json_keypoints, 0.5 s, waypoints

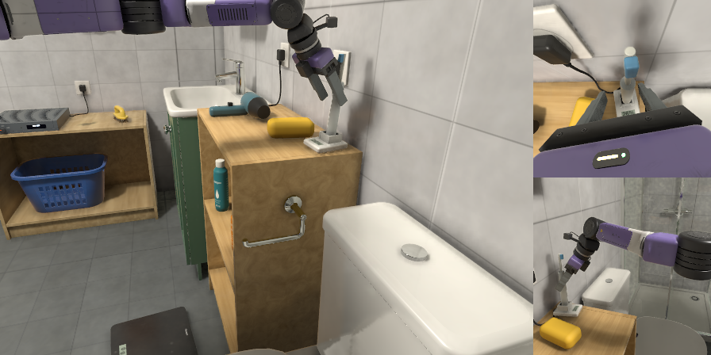R 734 -710 143, 38 -43 -82, -75 -66 0, 68. Camera -236 -721 318, 90 17 -40, 19 -98 1
{"arm": {"points": [688.7, -658.5, 241.2, 767.3, -681.2, 143.1, 701.4, -739.0, 142.8]}}

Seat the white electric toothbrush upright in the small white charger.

{"arm": {"points": [645.3, -608.0, 272.9, 728.6, -625.8, 174.4, 652.5, -692.6, 174.1]}}
